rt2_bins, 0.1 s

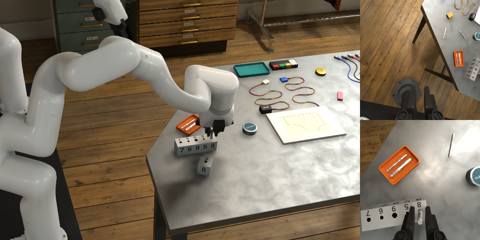R 634 -181 83, 9 33 -94, 97 -26 0, 18. L 436 193 257, 33 -11 -94, 34 -91 23, 14. Camera 37 -1312 1182, 30 70 -64, 93 -35 5

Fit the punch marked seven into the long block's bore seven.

0 128 128 129 128 128 128 204 128 128 128 128 128 128 215
